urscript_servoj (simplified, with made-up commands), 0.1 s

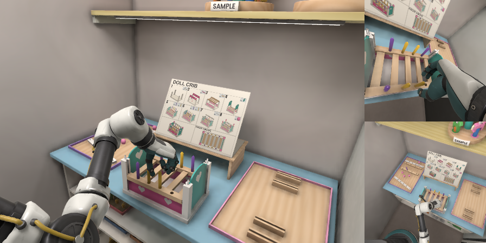R joints 11 41 105 13 -92 60, 449 -490 156, 0 4 -100, 57 -82 -4, 36, tips 15 21 125, 24 72 125, 6 72 125, -9 40 66, -21 39 59. Torso joints 351. Base. Camera -154 -629 601, 91 11 -40, 13 -99 3
servoj([0.1873, 0.7182, 1.8351, 0.2235, -1.6133, 1.0467])
rq_move(160)
set_thumb([0.015, 0.021, 0.125])
set_index([0.024, 0.072, 0.125])
set_middle([0.006, 0.072, 0.125])
set_ring([-0.009, 0.040, 0.066])
set_little([-0.021, 0.039, 0.059])
set_torso([0.351])
set_base([0.000, 0.000, 0.0000])

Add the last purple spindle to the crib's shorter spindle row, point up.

servoj([0.2729, 0.7340, 1.8384, 0.2465, -1.6994, 1.0271])
rq_move(159)
set_middle([0.006, 0.073, 0.125])
